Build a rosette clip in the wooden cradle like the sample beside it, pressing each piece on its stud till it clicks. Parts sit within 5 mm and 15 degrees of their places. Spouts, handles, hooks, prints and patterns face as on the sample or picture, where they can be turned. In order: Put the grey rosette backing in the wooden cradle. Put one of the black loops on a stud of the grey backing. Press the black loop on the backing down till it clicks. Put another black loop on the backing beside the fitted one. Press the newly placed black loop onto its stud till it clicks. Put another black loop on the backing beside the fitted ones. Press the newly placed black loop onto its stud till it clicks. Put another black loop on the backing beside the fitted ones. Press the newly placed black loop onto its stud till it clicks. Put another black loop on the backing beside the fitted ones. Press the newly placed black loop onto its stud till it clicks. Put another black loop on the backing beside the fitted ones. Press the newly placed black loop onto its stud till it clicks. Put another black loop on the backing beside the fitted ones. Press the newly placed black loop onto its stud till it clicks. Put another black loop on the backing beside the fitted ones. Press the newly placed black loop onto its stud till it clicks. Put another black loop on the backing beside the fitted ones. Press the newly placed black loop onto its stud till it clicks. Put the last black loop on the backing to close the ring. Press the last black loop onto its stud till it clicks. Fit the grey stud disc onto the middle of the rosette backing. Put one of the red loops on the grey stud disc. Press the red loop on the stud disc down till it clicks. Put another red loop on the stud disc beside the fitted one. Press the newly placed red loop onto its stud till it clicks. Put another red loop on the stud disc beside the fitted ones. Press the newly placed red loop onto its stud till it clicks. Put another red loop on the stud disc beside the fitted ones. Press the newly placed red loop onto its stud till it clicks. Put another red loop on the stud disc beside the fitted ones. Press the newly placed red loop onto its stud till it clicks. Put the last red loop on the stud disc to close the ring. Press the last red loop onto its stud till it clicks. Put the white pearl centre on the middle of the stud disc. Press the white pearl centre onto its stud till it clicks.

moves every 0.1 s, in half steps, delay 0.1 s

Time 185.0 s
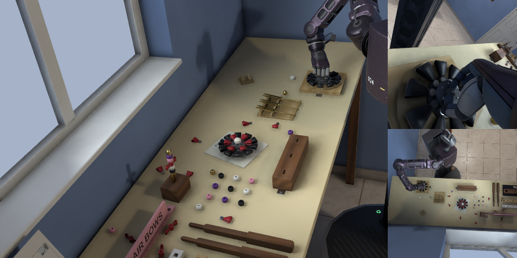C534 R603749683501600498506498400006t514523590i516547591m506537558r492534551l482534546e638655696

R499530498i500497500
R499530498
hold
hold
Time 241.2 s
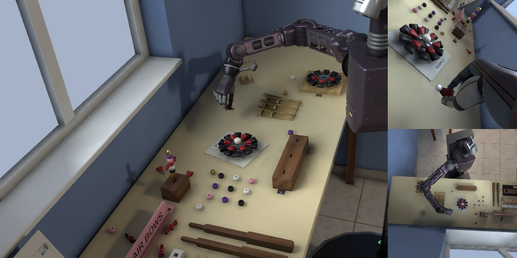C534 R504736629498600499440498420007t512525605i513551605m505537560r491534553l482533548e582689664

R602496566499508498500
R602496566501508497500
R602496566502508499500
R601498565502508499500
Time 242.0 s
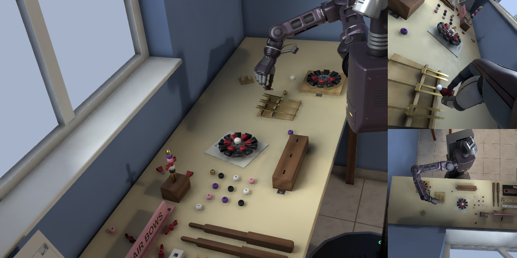C534 R546735657499600499431499428007t512525605i513551605m505537560r491534553l482533548e621670668

R599500563501508497500
R599502563502508499500
R599502565500508500500
R602504566499508498500
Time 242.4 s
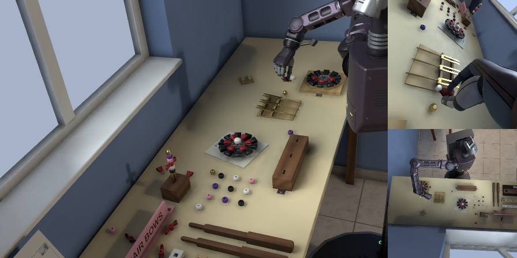C534 R566735670499600500427499432007t512525605i513551605m505537560r491534553l482533548e635665663

R599504565501508497500
R599508563501508497500
R599512563502508499500
R588520557501508497500
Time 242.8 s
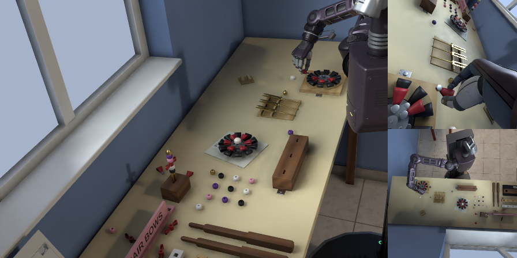C534 R586736683499600500423499436007t512525605i513551605m505537560r491534553l482533548e644665659

R568528545501506497500
R540528526501504497500
R515516511
hold
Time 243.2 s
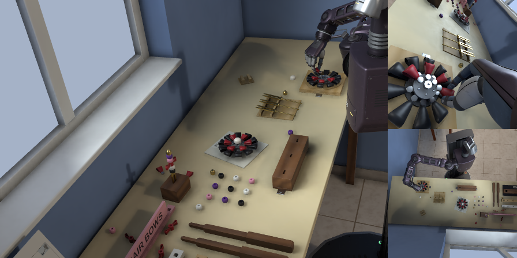C534 R598741691500600500421500439007t512525605i513551605m505537560r491534553l482533548e647668658

hold
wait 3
R495500498
R494500496
hold
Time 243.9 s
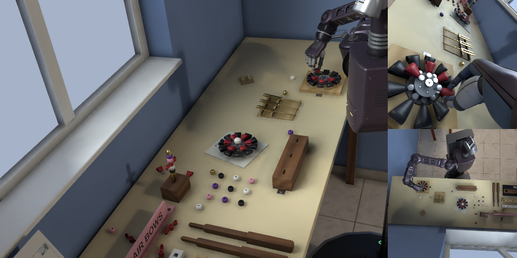C534 R598742691500600500421500439007t512525605i513551605m505537560r491534553l482533548e647669658

hold
hold
R499504496
R500510494
R500514494
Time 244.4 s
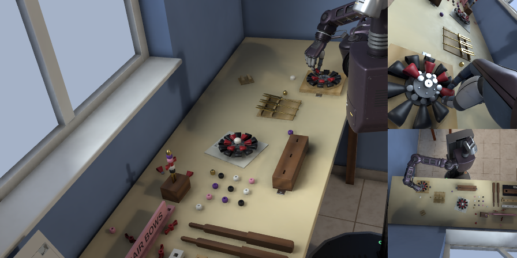C534 R597742691500600500421500439007t512525605i513551605m505537560r491534553l482533548e647669658

R500512496
R499508498
hold
R497502499
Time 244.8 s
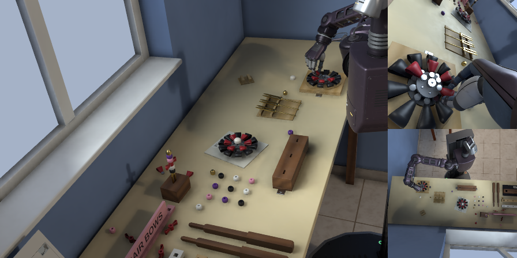C534 R598744690500600500421500439007t512525605i513551605m505537560r491534553l482533548e647670658

hold
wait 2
Rt501502500i500499500
Rt500501500i500499500
Rt500498500i500502500
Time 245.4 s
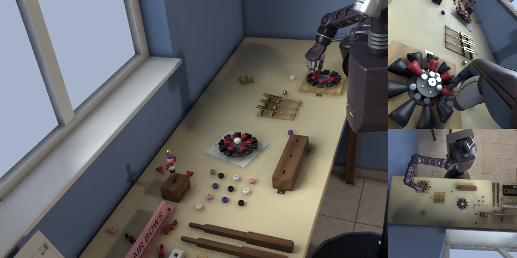C534 R598745690500600500421500439007t513524605i513551606m505537560r491534553l482533548e647670658

Rt500496500i500504500
Rt500490499i500511499m500500501r500500501
Ri499511499l500500501
Rt500494500i499508500m500500502r500500502
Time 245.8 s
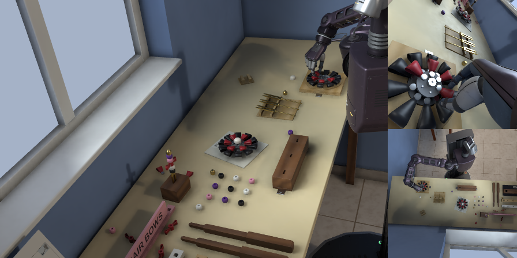C534 R598745690500600500421500439016t513519605i513558605m505537560r491534554l482533548e647670658

Rt500498500i500503500
Rl500500501
Rt500501500
R499492498
R499478498
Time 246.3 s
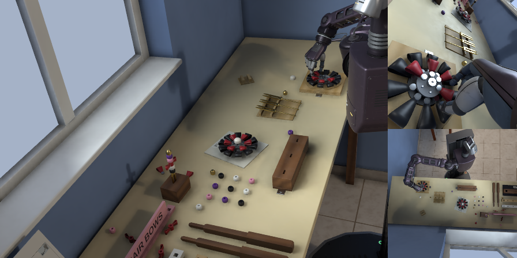C534 R598745690500600500421500439022t512515605i513563605m505537562r492534555l482533550e647670658

R507470497503500497500
R522470496508500488500
R533480496514500482500e507458489
R533494496517500477500
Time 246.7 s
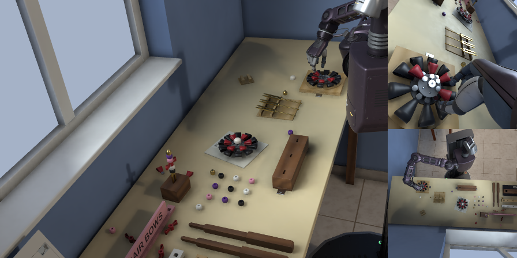C534 R601740690505600504421506439022t512515605i513563605m505537562r491534555l482533550e648667657

R522508496514498482500
R509520496
R501526497503500497500
R497526499
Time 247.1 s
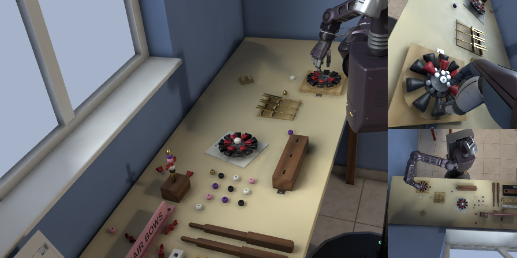C534 R605742690514598512423519439022t512515605i513563605m505537562r492534555l482533550e649661655

R497524497
R497526497
R500528500i499503502
Ri499506503
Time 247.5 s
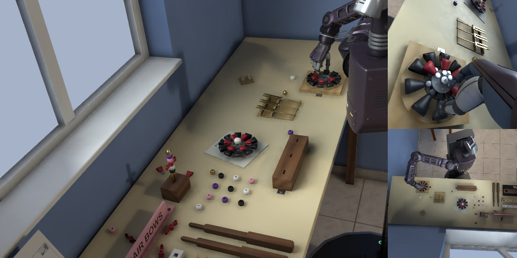C534 R604744689514598512422518440019t512515605i513557603m505537562r492534555l482533550e648663656

Ri499509503
Ri499511503
Ri499513503
R504520505t500499500i499515503
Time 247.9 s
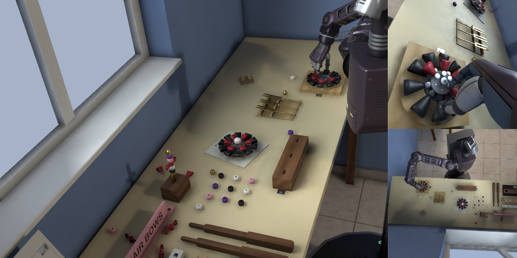C534 R604744689513599511422517440018t512516605i513556603m505537562r491534555l482533550e648663656

R507496506i499516503
R501472508501500497500i499518503
R470460511497506503500i500516501
R434458512493514509500i500501500
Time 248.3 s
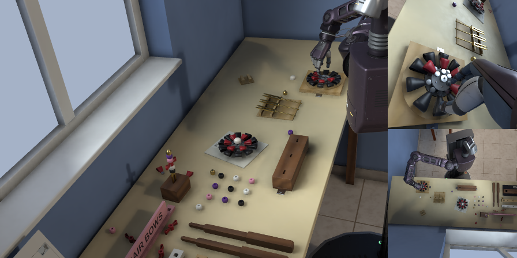C534 R605741691514598511422517440027t512515605i512572607m505537562r492534555l482533550e649662656

R406468518490518514500i500492499
R394478525489520517500i500491499
R404486523489518517500i500494499
R423488516492514514500
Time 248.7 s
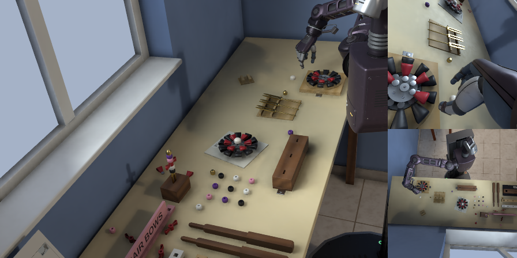C534 R590736694507600504415508448025t512514605i512567606m505537562r492534555l482533550e643664660

R456492508497508510500e483520511
R481496501500504504500i500499500e495514504
hold
hold
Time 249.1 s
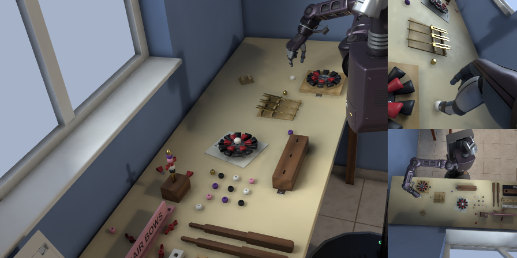C534 R579734697500600500412500453024t512514605i512565605m505537562r492534555l482533550e638668662

hold
R499498498
hold
B502504502
R499500498 B507511506
B512521511
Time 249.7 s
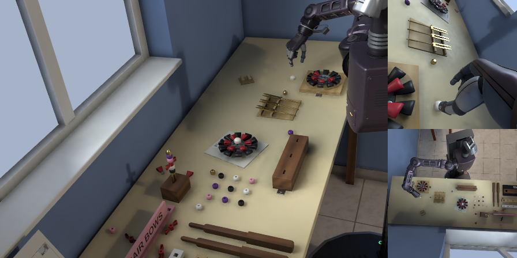C534 R579734696500600500412500453024t512515605i512565606m505537562r492534555l482533550e638668662

B517530516
B521538521
B525544524
B528550527
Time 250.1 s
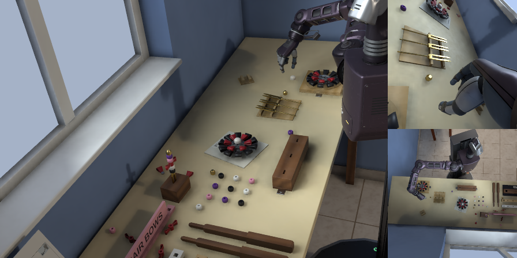C534 R566734683500600500414500450024t512515605i512565606m505537562r492534555l482533550e627668651

B531556530
B532560532
B534563533
B535563534
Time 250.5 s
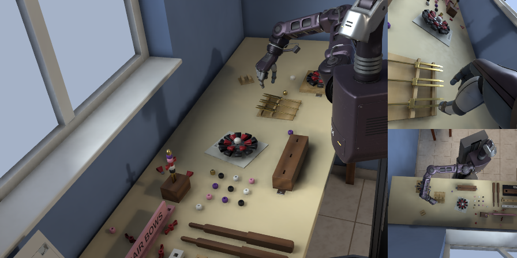C534 R545735660500600500418500443024t512515605i512565606m505537562r492534555l482533550e605668629

B535564534
B534562533
B533561532
B531556530
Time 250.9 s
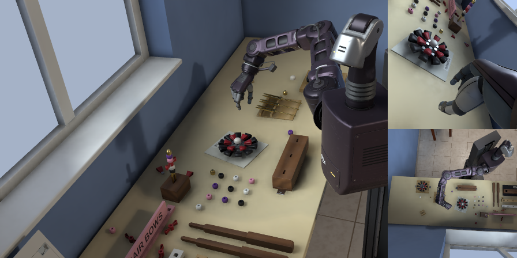C534 R517734622500600500424500435024t512515605i512565606m505537562r492534555l482533550e582668602

B528552528
B525546525
B521538521
B517530516
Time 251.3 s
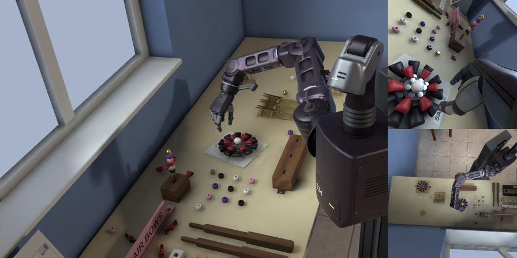C534 R498734592500600500430500429024t512515605i512565606m505537562r492534555l482533550e565668577

B513522512
B508513507
hold
hold
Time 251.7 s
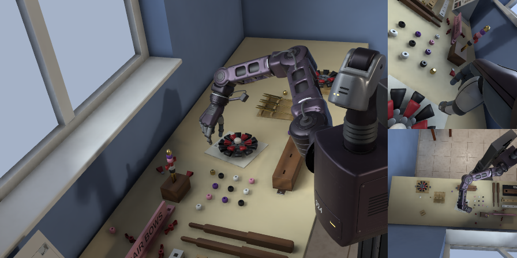C534 R491734578500600500432500426024t512515605i512565606m505537562r492534555l482533550e558669565

hold
hold
hold
hold
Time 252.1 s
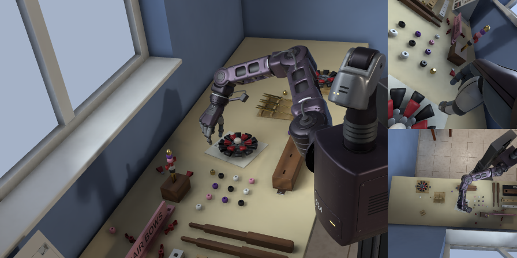C534 R491735578500600500432500426024t512515605i512565606m505537562r492534555l482533550e558668565

hold
hold
R476502494500508500500
R450502491500516500500
R421506489500524500500
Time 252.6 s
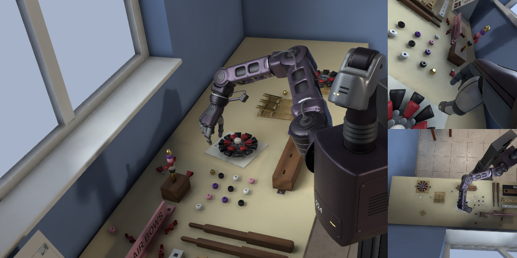C534 R490734578500600500431500427024t512515605i512565606m505537562r492534555l482533550e558668565

R401506488500528500500
R394508486500526500500
R392508485502524499500
R393510487503520501500
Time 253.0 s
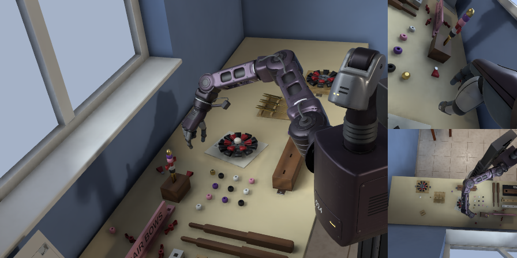C534 R473736576500600499420500440024t512515605i512565606m505537562r492534555l482533550e547671565

R394514486501518502500
R395522488501514502500
R403532487500510500500
R428540491
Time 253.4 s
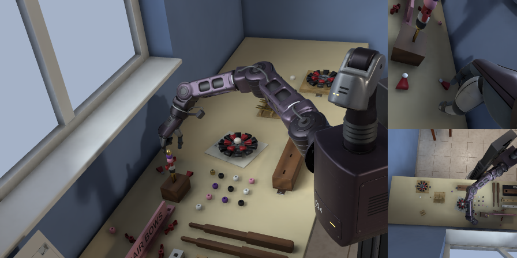C534 R452739574500600499413500450024t512515605i512565606m505537562r492534555l482533550e530678562

R457542493503502501500
R483528496
hold
R502500499
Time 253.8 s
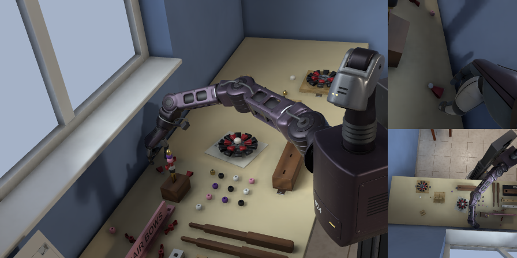C534 R442746573500600500412500452024t512515605i512565606m505537562r492534555l482533550e518684557

hold
hold
R500510487499502503500t500506500i500494500
R499522479498504505500
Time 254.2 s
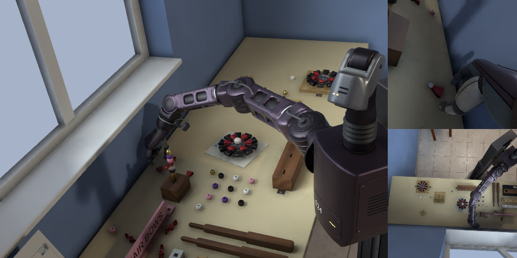C534 R442747573500600500412500452024t512515605i512565606m505537562r492534555l482533550e518684557

R502530482i500494500
R501528491t500505500i500494500
R500520496t500505500i500494500
R499512498t500505500i500494500
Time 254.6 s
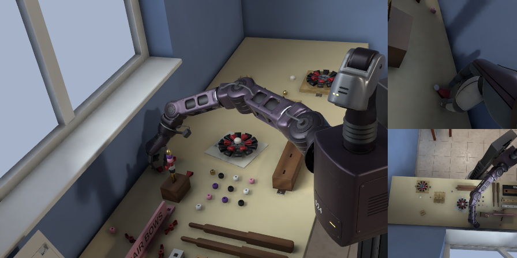C534 R442752570498600499411498454015t513520605i513558606m505537562r492534555l482533550e518685557

R501502497t500505500i500494500
Rt500506500i501494500
Rt500503499i501496499
Rt501505498i501496498r500500499l500500499
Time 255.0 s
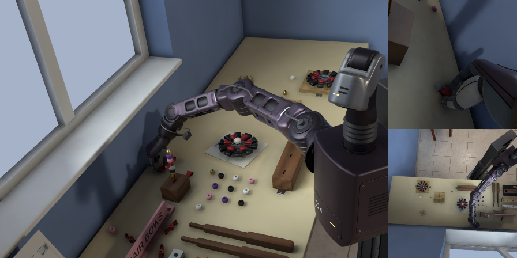C534 R442753570498600499411498454008t512524605i513553606m505537562r492534555l482533550e518686557

Rm500500498r500500498
Rl501500498
hold
hold
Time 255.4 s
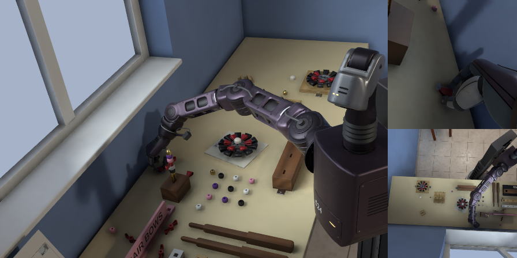C534 R442753570498600499411498454007t513525604i513552605m505537561r492534554l482533549e518686557

hold
R503498497
hold
R504498499
hold
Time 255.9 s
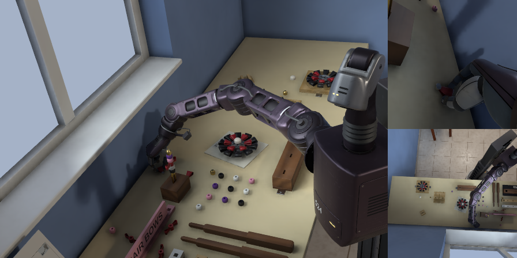C534 R442753570498600499411498454007t513525604i513552605m505537560r492534553l482533548e518686557

hold
hold
R501480497
R505462496
R520444484500504500500
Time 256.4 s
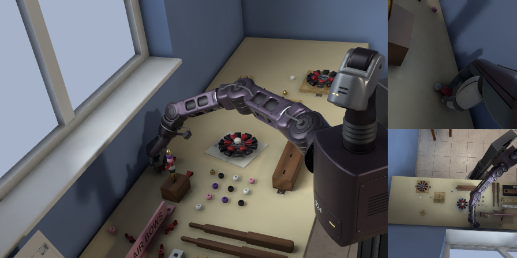C534 R442752570498600499411498454007t513525604i513552605m505537560r492534553l482533548e518685557

R538438475499508498500
R554434490501512497500
R558440517501512497500
R543456541501512497500
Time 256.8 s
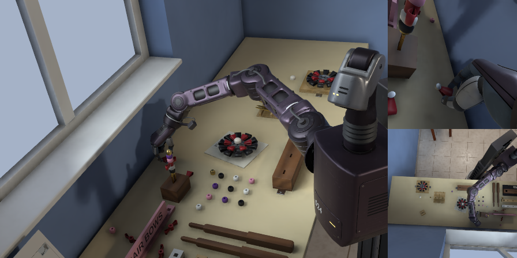C534 R449740568499600500409499459007t513525604i513552605m505537560r492534553l482533548e529678562

R522470547499508498500
R506486532499504498500
R500494513
hold
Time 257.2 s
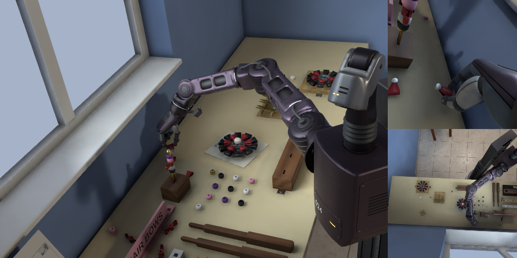C534 R454735576500600500407500463007t513525604i513552605m505537560r492534553l482533548e534674564

hold
hold
B498496494
B493488483
B488480469
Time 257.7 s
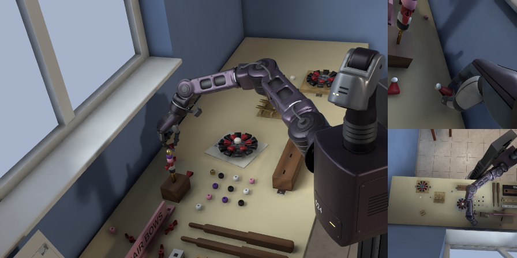C534 R454735577500600500407500463007t513525604i513552605m505537560r492534553l482533548e535675564

R504500505 B483472457
B479465446
B475459437
B471455429
